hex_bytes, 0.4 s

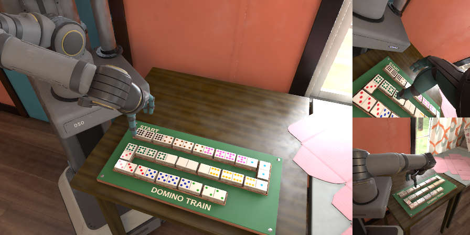R -96 485 474, 0 100 0, 33 0 94, 67, tips 12 -1 105, 17 79 106, 3 79 105. Base. Camera 637, -1 71 70, 100 2 0

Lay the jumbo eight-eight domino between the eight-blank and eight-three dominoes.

done
